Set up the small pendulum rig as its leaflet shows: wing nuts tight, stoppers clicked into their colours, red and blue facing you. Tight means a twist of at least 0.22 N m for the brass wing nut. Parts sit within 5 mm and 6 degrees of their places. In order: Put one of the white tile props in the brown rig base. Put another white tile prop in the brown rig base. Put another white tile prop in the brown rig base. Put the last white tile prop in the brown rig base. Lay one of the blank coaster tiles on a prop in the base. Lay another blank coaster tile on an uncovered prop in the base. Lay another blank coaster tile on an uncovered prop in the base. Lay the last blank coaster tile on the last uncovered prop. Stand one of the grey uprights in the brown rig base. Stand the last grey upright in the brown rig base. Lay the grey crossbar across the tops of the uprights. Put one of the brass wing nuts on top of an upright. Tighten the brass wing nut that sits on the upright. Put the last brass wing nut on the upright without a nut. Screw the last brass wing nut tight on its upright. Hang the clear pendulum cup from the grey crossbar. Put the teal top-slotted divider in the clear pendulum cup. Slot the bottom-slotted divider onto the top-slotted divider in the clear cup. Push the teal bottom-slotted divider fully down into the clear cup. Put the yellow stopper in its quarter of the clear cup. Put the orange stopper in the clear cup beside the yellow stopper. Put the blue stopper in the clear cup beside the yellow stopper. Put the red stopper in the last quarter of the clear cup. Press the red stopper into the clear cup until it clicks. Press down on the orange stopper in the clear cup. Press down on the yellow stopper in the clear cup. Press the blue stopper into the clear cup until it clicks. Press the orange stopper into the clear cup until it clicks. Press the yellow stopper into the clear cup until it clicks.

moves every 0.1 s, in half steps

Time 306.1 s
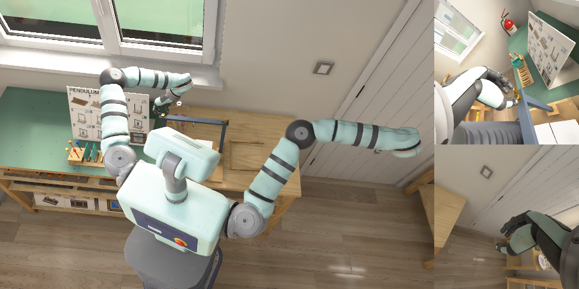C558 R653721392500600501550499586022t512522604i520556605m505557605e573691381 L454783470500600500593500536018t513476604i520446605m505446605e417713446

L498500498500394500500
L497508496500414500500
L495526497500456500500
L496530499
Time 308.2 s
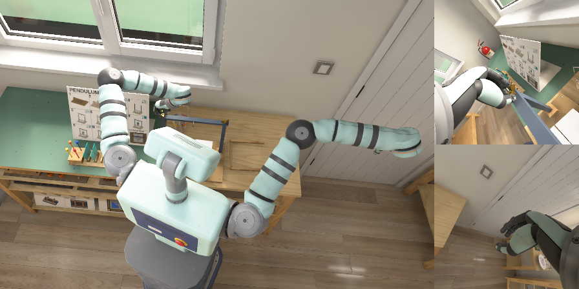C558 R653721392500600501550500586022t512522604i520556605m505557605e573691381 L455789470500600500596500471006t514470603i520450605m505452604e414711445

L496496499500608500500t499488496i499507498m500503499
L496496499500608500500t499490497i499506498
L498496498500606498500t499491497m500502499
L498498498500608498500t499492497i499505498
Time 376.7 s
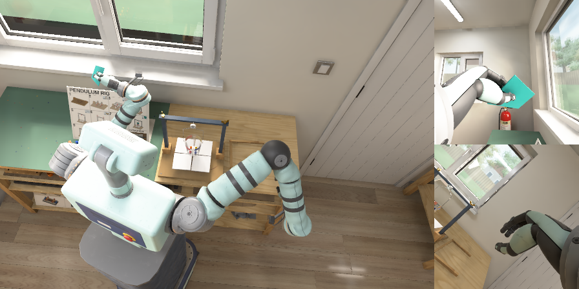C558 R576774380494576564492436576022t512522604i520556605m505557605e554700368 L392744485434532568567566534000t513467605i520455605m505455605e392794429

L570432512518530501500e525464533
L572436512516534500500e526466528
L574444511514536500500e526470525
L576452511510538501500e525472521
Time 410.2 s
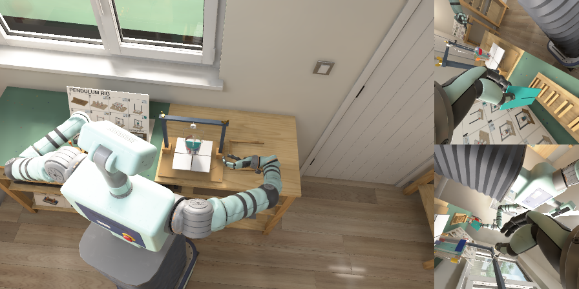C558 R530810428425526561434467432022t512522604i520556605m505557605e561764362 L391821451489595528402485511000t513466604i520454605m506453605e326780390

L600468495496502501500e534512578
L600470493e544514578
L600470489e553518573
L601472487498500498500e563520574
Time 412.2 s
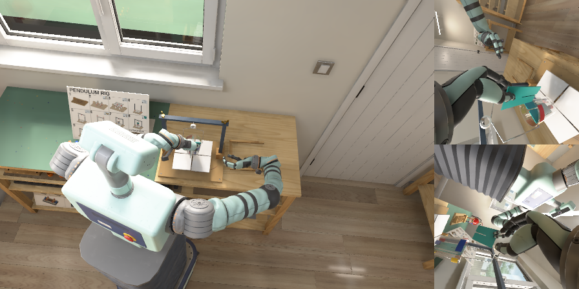C558 R530810428425525561434467432022t512522604i520556605m505557605e562764361 L488805437504586550400500507000t512466605i520454605m506454606e397794428

hold
hold
hold
L500498514502498500500
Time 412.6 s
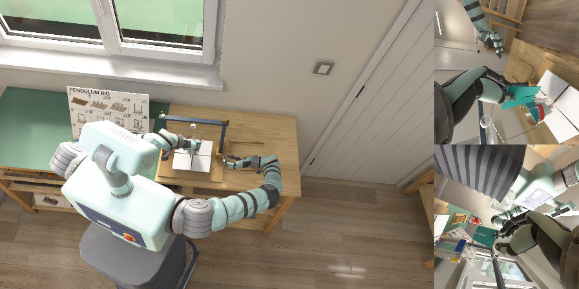C558 R530810428425525561434467432022t512522604i520556605m505557605e562764361 L488805437504586550400500507000t512466605i520454605m506454606e397794428

L502498530502496498500
L501498536500496498500
L499500536
L499500535502496500500
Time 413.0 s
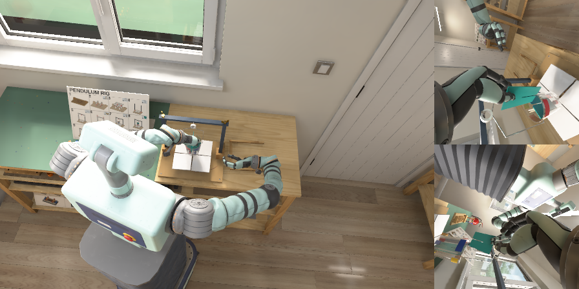C558 R530810428425525561434467432022t512522604i520556605m505557605e561764361 L489805445503586550400501505000t512466605i520454605m506454606e397792430

L501500534506496499500
L500502530508498499500
L496504529506498497500
L494506525505502495500
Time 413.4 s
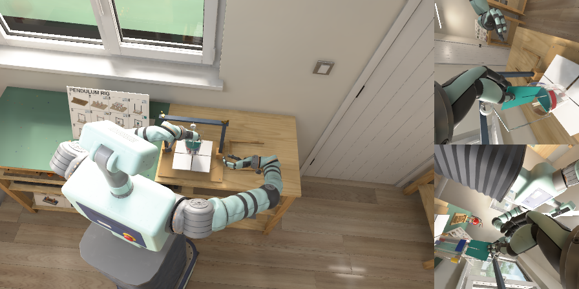C558 R530810428425525561434467432022t512522604i520556605m505557605e562764361 L490806452503584554400501503000t512466605i520454605m506454606e396791431

L493506519503504493500
L493502509
L494498503502502498500
hold
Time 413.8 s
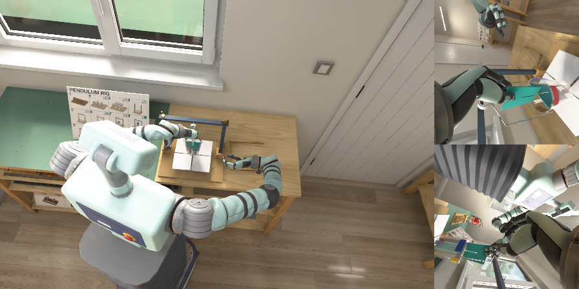C558 R530810428425525561434467432022t512522604i520556605m505557605e562764361 L489807455506583555400504505000t512466605i520454605m506454606e393791432

hold
hold
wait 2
L497498496
hold
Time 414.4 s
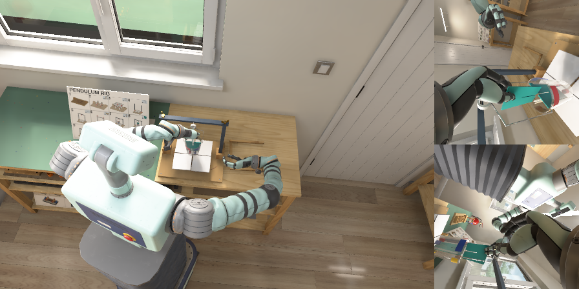C558 R530810428425525561434467432022t512522604i520556605m505557605e562764361 L489808455506583555400504505000t512466605i520454605m506454606e393791432

hold
hold
L498498498500498502500
L500502498
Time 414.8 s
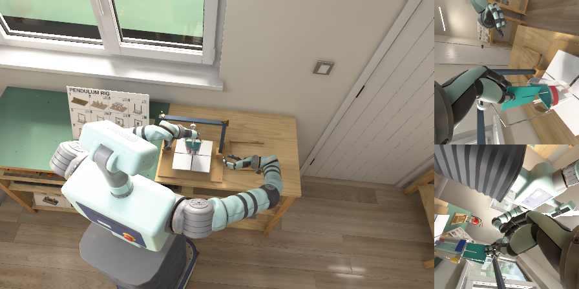C558 R530810428425525561434467432022t512522604i520556605m505557605e562764361 L489808455505583556400503504000t512466605i520454605m506454606e393791432

L500504498
L498504498
L498504498
L498506498
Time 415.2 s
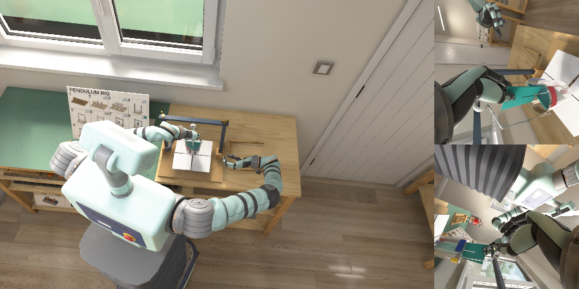C558 R530810428425525561434467432022t512522604i520556605m505557605e562764361 L489810455505583556400503504000t512466605i520454605m506454606e393791431

hold
hold
hold
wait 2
L496508501
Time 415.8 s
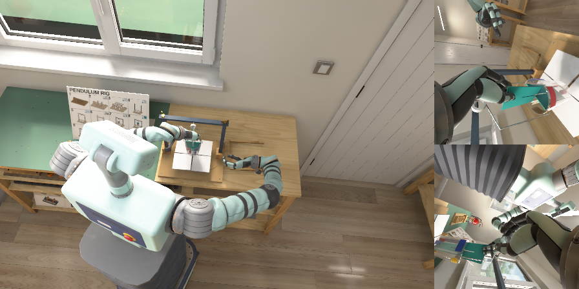C558 R530810428425525561434467432022t512522604i520556605m505557605e562764361 L489810455505583556400503504000t512466605i520454605m506454606e393792431

L496518501
L496522499500502500500
L498522498
L498522498
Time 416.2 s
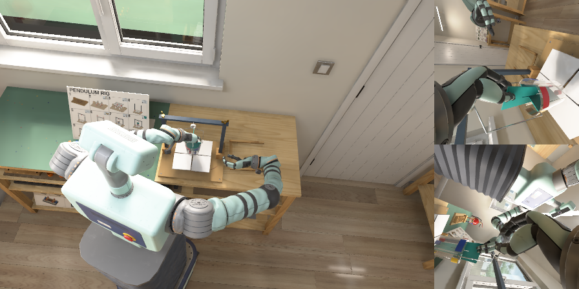C558 R530810428425525561434467432022t512522604i520556605m505557605e562764361 L489816455505583556400503505000t512466605i520454605m506454606e392793430

L498522498
L498516498
L496512499
L496508499
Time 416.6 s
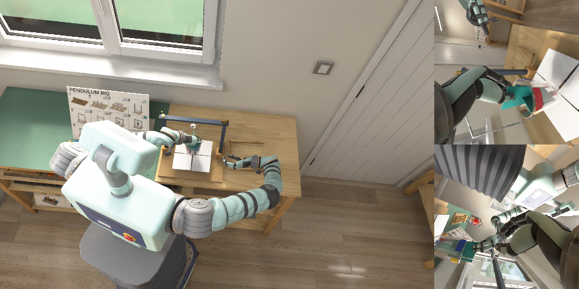C558 R530810428425525561434467432022t512522604i520556605m505557605e562764361 L489820455505583555400503505000t512466605i520454605m506454606e392794428

L498506498
L498502498
hold
hold
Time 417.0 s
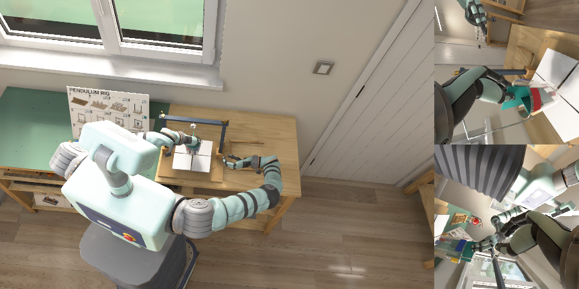C558 R530810428425525561434467432022t512522604i520556605m505557605e562764361 L489821455505583556400503505000t512466605i520454605m506454606e391794428

hold
hold
L498500498
L498504498500502500500
L498504498
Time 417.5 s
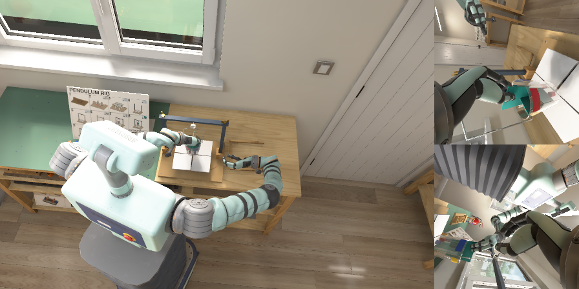C558 R530810428425525561434467432022t512522604i520556605m505557605e562764361 L489822455506583555400503506000t512466605i520454605m506454606e391794428

L498504500
L498504500
L498504498
L498502498
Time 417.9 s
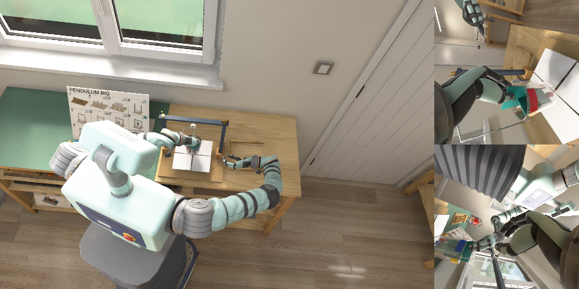C558 R530810428425525561434467432022t512522604i520556605m505557605e562764361 L489823455506583555400503506000t512466605i520454605m506454606e391795428

hold
hold
hold
hold
hold
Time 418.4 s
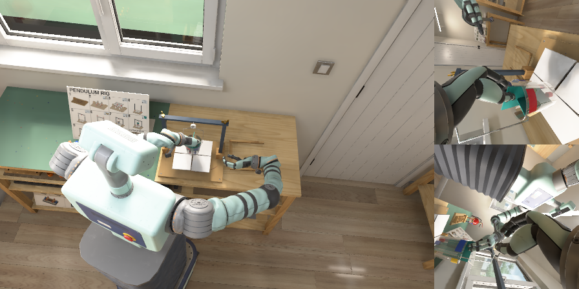C558 R530810428425525561434467432022t512522604i520556605m505557605e562764361 L489823455506583555400503506000t512466605i520454605m506454606e391795428

L498502498
L498508498500498500500
L496512499
L496514499
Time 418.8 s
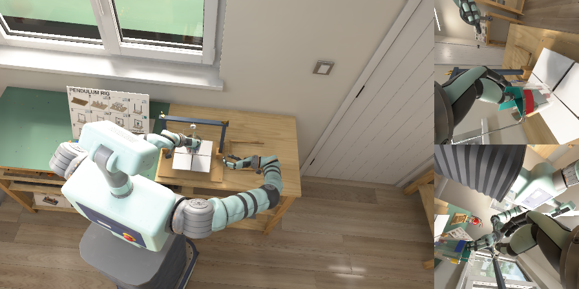C558 R530810428425525561434467432022t512522604i520556605m505557605e562764361 L489826455505583556400503505000t512466605i520454605m506454606e391795427

L498512500
L498512500
hold
Lt501498499i500501500
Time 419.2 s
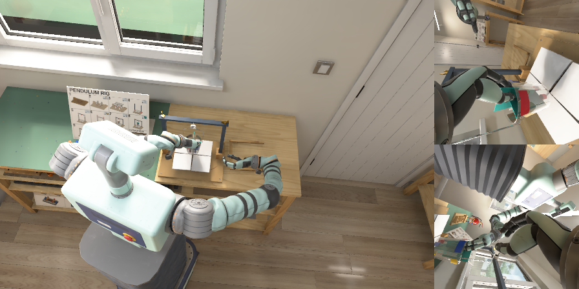C558 R530810428425525561434467432022t512522604i520556605m505557605e561764361 L489828455505583555400503505000t512466605i520454605m506454606e391796426

Lt500499500i500501500m500501500
Lt500501500i500499500m500499500
Lt500501500i500498500m500498500
Lt500502500i500497500m500497500
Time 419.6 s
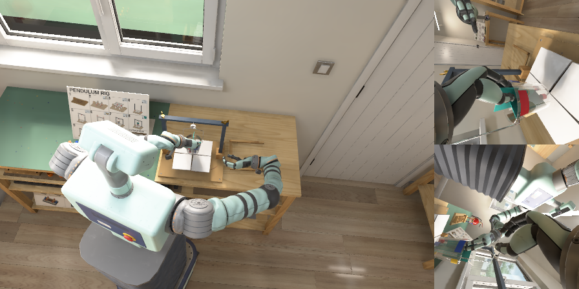C558 R530810428425525561434467432022t512522604i520556605m505557605e561764361 L489828455505583555400503505002t511467605i520453605m506452606e391796426

Lt500503500i500497500m500497500
Lt500505500i500497500m500497500
Lt501503500i500499500m500499500
hold
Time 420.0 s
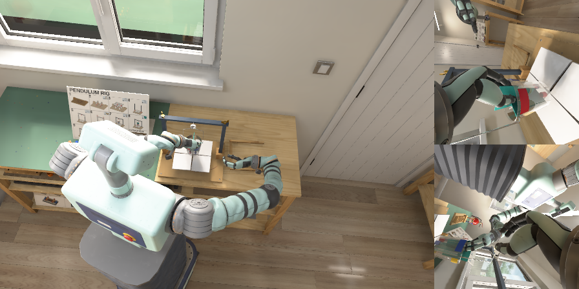C558 R530810428425525561434467432022t512522604i520556605m505557605e562764361 L489828455505583555400503505008t512471605i520450605m506450606e391796426

hold
hold
hold
hold
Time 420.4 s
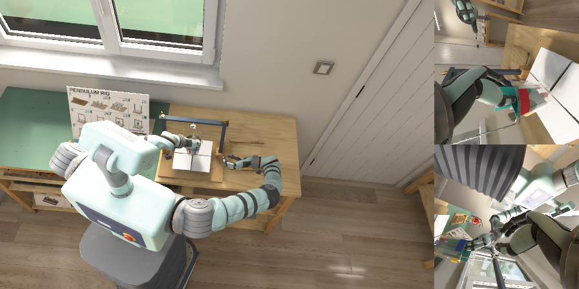C558 R530810428425525561434467432022t512522604i520556605m505557605e562764361 L489828455505583555400503505008t512471605i520451605m506450606e391796426

L498492498498500500500
L497486496496502501500
L497484496494502501500
L497484496494502503500
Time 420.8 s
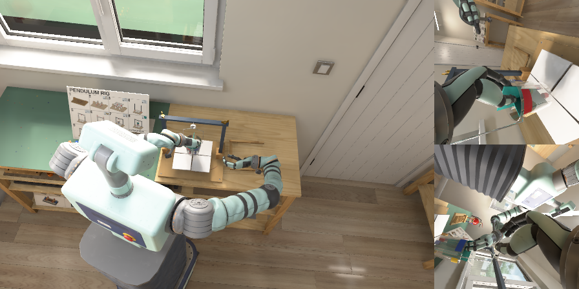C558 R530810428425525561434467432022t512522604i520556605m505557605e562764361 L489826455505585552400502506008t512471605i520451605m506450606e391795427

L498484498494502503500
L498486498496502503500
L498490498
L498494498498500500500
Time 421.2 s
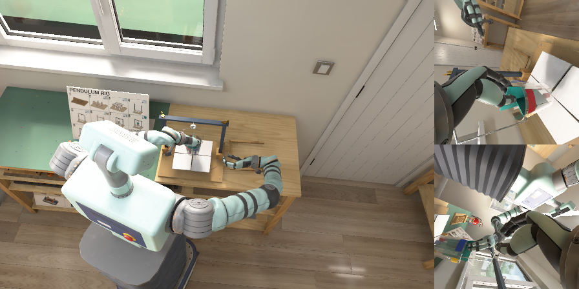C558 R530810428425525561434467432022t512522604i520556605m505557605e562764361 L489824454504586551400501507008t512471605i520451605m506450606e392793429

hold
hold
Lt501495499i500503500m500504499
Lt501493499i500505500m500506499
Li500505500m500505500
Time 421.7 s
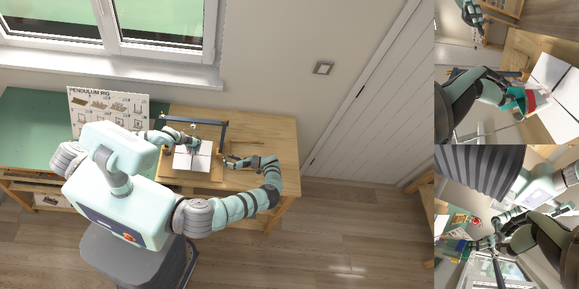C558 R530810428425525561434467432022t512522604i520556605m505557605e562764361 L489824454504587550400501507002t513468604i520453605m506453605e392793429

Lt500496500i500505500m500505500
Lt500498499i500501499m499501499
hold
hold
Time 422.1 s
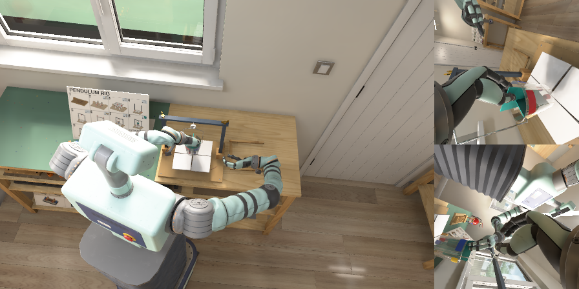C558 R530810428425525561434467432022t512522604i520556605m505557605e562764361 L489824454504587550400501507000t513467604i520455605m505455605e392793429

hold
hold
hold
L498492498
L498488498
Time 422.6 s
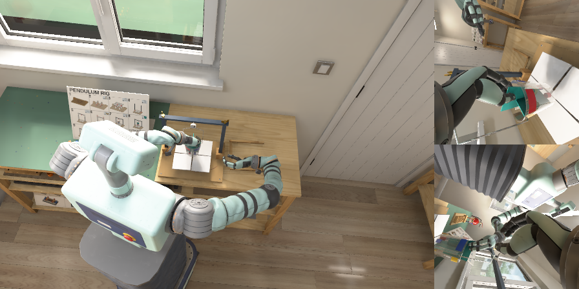C558 R530810428425525561434467432022t512522604i520556605m505557605e562764361 L489823454504587550400501507000t513467604i520454605m505454605e392793429

L498486500
L498486500
L498486500
L498486498502498500500
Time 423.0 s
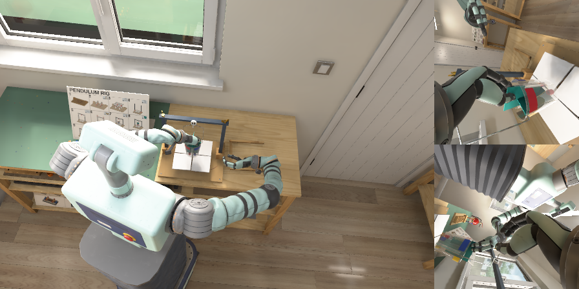C558 R530810428425525561434467432022t512522604i520556605m505557605e562764361 L489821455504586550400501507000t513467604i520454605m505454605e392792430

hold
L498494498500500500500
hold
hold
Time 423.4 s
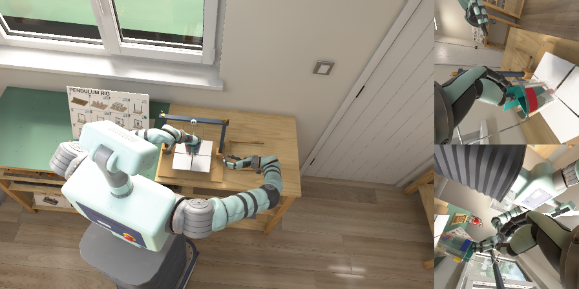C558 R530810428425525561434467432022t512522604i520556605m505557605e562764361 L489820455504586550400500506000t513467604i520454605m505454605e393792430

hold
L498498498502500500500
L497498496504500499500
L497498496506500497500
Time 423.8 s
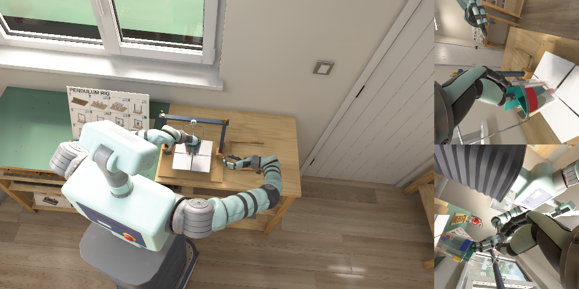C558 R530810428425525561434467432022t512522604i520556605m505557605e562764361 L489820455504585552400501506000t513467604i520454605m505454605e393793430

L498496498506498497500
hold
L498498498504500499500
L498500498506500497500
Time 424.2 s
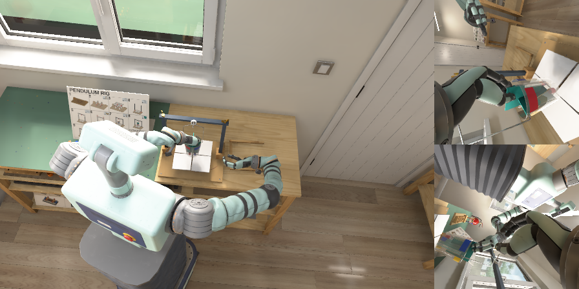C558 R530810428425525561434467432022t512522604i520556605m505557605e562764361 L490821455505583555400502506000t513467604i520454605m505454605e392794429

L498498498506500497500
L497498496506500499500
hold
L498498498504500497500
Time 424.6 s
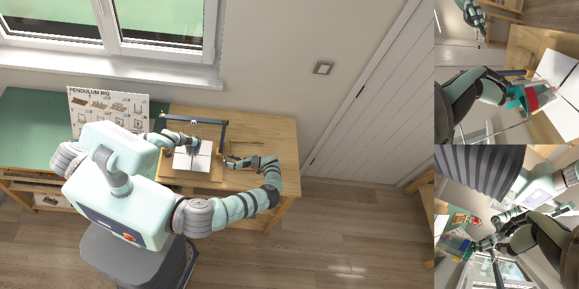C558 R530810428425525561434467432022t512522604i520556605m505557605e562764361 L490821454505581558400502506000t513467604i520454605m505454605e392794428

L498500498504498497500
hold
hold
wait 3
R474496504503506493500t500494500i500507500m500506500
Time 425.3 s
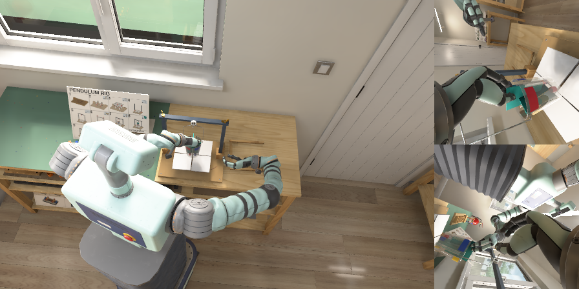C558 R530810428425525561434467432022t512522604i520556605m505557605e562764361 L490821454505581559400503505000t513467604i520454605m505454605e392795427

R451498509506512487500t500488500i500512500m500512500
R445514512508512487500t500484500i500516500m500516500
R445536514507510491500t500482500i500517500m500517500
R448548516505510493500t500482500i500518500m500517500
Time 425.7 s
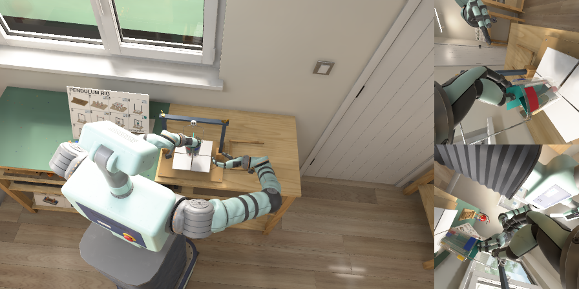C558 R520815431432528568426476437055t512506604i520573605m506574605e563765358 L490821454505581559400503505000t513467604i520454605m505454605e392795427

R450550517505508491500t500484499i500516499m500516500
R450552519505508491500
R450552519505508493500
R451552521505508491500
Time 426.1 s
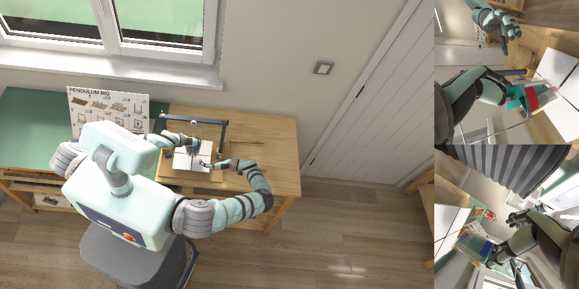C558 R509827436438528573422482440081t512490603i520589604m506589605e557773361 L490821455505581559400503505000t513467604i520454605m505454605e392795427

R451548523505508491500
R452544529505510491500
R455538535504510489500
R471520522
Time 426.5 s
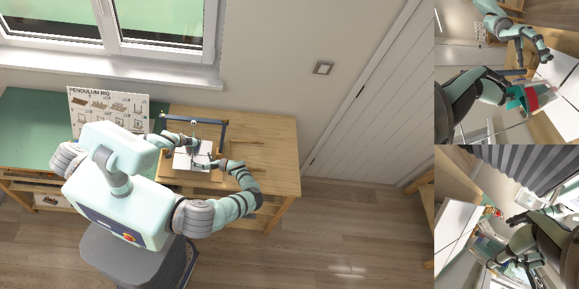C558 R499838443444529578417490445081t512490603i520589604m506590605e549781366 L490821454505581559400503505000t513467604i520454605m505454605e392795427

R489504508
R490502512
R483506523
R480506527
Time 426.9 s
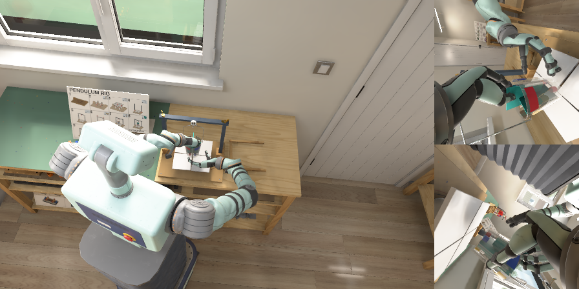C558 R496840447445530578417491445081t512490603i520589604m506590605e545782369 L490821454505581559400503505000t513467604i520454605m505454605e392795427

R480506527
R479506525
R479506523
R479506523
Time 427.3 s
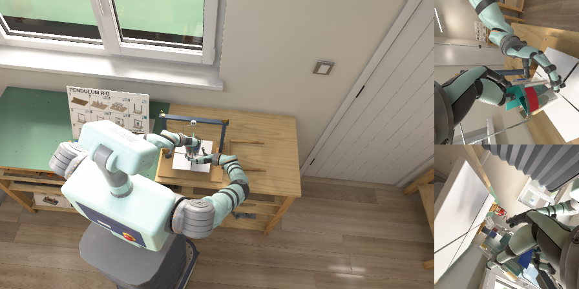C558 R492842453445530578417491445081t512490603i520589604m506590605e537784375 L489821455505581559400503505000t513467604i520454605m505454605e392795427

R481506521
R488502512
hold
hold
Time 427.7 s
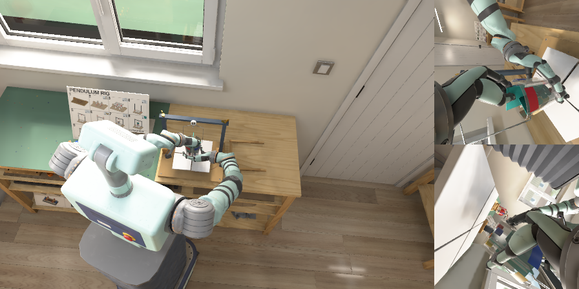C558 R489843456445530578417491445081t512490603i520589604m506590605e531785379 L489821455505581559400503505000t513467604i520454605m505454605e392795427

hold
hold
Rt500502501i500497501m500497500
Rt500507501i500492501m500492500
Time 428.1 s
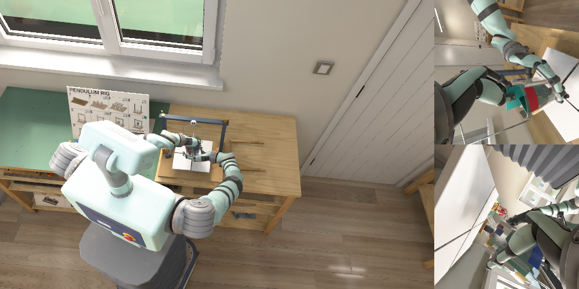C558 R490843456445530578417491445081t512490603i520589605m506589605e531785379 L489821454505581559400503505000t513467604i520454605m505454605e392795427

Rt500512501i500489501m500488500
Rt500511501i500489500m500489500
Rt500506501i500501500m499500500
Rt500501501i500500501m500498500
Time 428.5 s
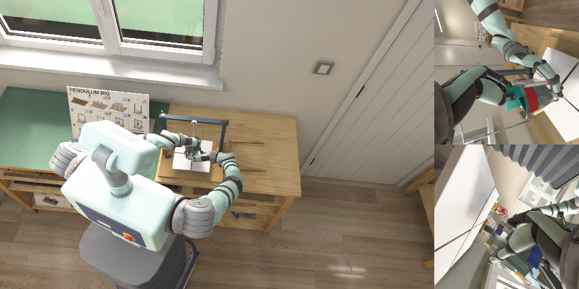C558 R490843456445530578417491445068t512499606i520579605m505580605e531785379 L489821455505581559400503505000t513467604i520454605m505454605e392795427

Rt500504501i499497501m500496500
Rt500508502i499494501m500492500
Rm500494500
Rt500510501i500495500m500493500
